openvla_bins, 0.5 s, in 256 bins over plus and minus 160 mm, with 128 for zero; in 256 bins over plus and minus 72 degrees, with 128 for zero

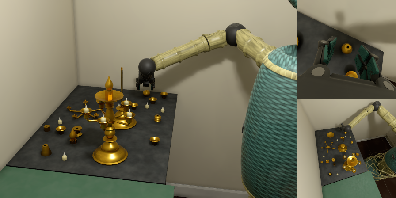R -17 -79 1823, -4 35 94, 100 2 4, 63. Camera 772, 3 -91 -42

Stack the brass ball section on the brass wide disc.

129 126 143 128 131 129 144
